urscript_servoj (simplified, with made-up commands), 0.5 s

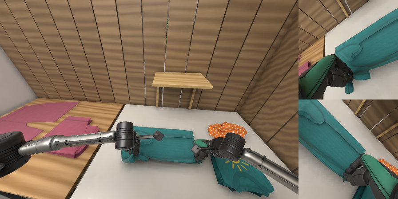R joints 33 57 -47 125 41 -74 43, 416 -170 846, -17 -2 -99, 96 22 -16, 0, tips 14 43 124, 21 47 125, 5 52 125, -13 47 121, -28 49 109. L joints 64 51 -76 134 41 -96 89, 378 118 895, -17 -2 -99, -96 -22 17, 0, tips 15 -40 125, 22 -52 126, 4 -49 125, -12 -47 122, -28 -49 109. Torso joints 268. Base. Camera 135 14 1343, 83 13 -54, 15 -99 -2
right: servoj([0.5786, 1.0018, -0.8154, 2.1848, 0.7116, -1.2877, 0.7562])
right: rq_move(255)
right: set_thumb([0.014, 0.043, 0.124])
right: set_index([0.021, 0.047, 0.125])
right: set_middle([0.005, 0.052, 0.125])
right: set_ring([-0.013, 0.047, 0.121])
right: set_little([-0.028, 0.049, 0.109])
left: servoj([1.1134, 0.8906, -1.3197, 2.3324, 0.7104, -1.6829, 1.5459])
left: rq_move(255)
left: set_thumb([0.015, -0.040, 0.125])
left: set_index([0.022, -0.052, 0.126])
left: set_middle([0.004, -0.049, 0.125])
left: set_ring([-0.012, -0.047, 0.122])
left: set_little([-0.028, -0.049, 0.109])
set_torso([0.268])
set_base([0.000, 0.000, 0.0000])

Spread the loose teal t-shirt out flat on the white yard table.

right: servoj([0.6620, 0.8952, -0.8194, 2.0929, 0.7451, -1.4681, 0.8219])
right: rq_move(254)
right: set_thumb([0.020, 0.081, 0.102])
right: set_index([0.019, 0.028, 0.115])
right: set_middle([0.005, 0.041, 0.120])
right: set_ring([-0.013, 0.048, 0.121])
right: set_little([-0.027, 0.049, 0.109])
left: servoj([1.1655, 0.8805, -1.2464, 2.1999, 0.8995, -1.6041, 1.3132])
left: set_thumb([0.020, -0.081, 0.102])
left: set_index([0.019, -0.028, 0.114])
left: set_middle([0.005, -0.038, 0.119])
left: set_ring([-0.012, -0.048, 0.122])
set_base([0.000, 0.000, -0.0006])
